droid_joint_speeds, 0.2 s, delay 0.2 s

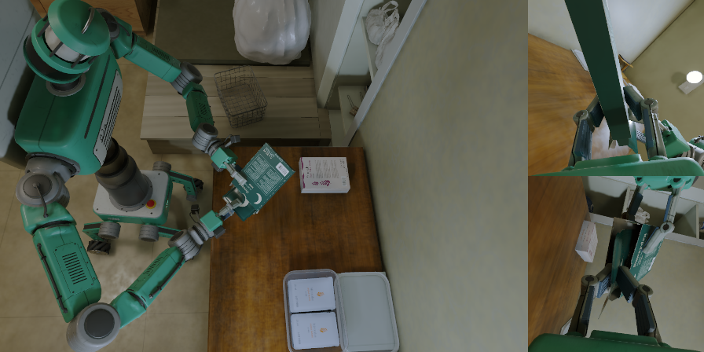R joints 80 63 64 120 -74 31 55, 517 -196 645, 71 71 -4, 3 2 100, 2. L joints 40 12 116 104 -16 32 -71, 536 -127 676, 70 -71 0, -40 -40 82, 23. Torso joints 241. Base. Camera 567 -620 1787, 2 42 -91, 100 6 5

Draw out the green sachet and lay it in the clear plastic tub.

[-0.01, 0.00, 0.00, -0.01, -0.03, 0.01, 0.02, 1.00, 0.00, 0.00, 0.00, 0.00, 0.00, 0.00, 0.00, 0.87, 0.000, 0.000, 0.000, 0.00]
